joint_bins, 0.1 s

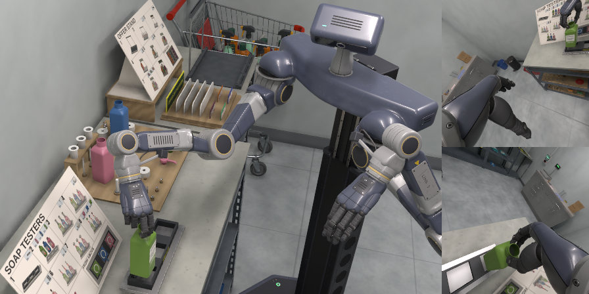R joints -12 78 32 31 5 -96 -75, 661 -54 209, 1 1 -100, 22 98 1, 24, tips 16 25 125, 24 66 126, 6 64 125, -10 43 56, -22 42 51. L joints 80 82 -30 116 88 -115 26, 349 351 380, 0 0 -100, -100 0 0, 96, tips 15 12 123, 21 -106 124, 4 -106 125, -13 -107 122, -28 -104 102. Torso joints 635. Base. Camera 1238 943 1286, -52 -63 -57, -80 60 6

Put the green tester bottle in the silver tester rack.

130 130 127 122 128 129 127 26 128 128 128 128 128 128 128 128 128 128 128 128 128 128 128 128 128 128 128 128 128 128 255 128 128 128 128 128 128 128 128 128 128 128 128 128 128 128 128 128 128 128
